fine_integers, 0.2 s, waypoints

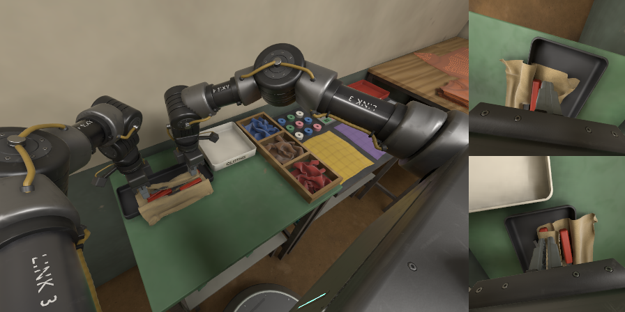R 597 -4 35, 0 0 -100, -100 3 0, 5. L 601 162 32, -14 0 -99, 99 -4 -14, 0. Base. Camera 161 175 615, 52 -43 -74, -60 -80 5
59674,-372,3492,21795,-22560,-32,513,60118,16221,3171,-21901,-21106,1536,0,0,0,0

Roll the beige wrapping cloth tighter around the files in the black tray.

59759,-356,3291,21783,-22566,-2,759,60065,16266,2874,-21966,-21126,1481,290,-58,0,2
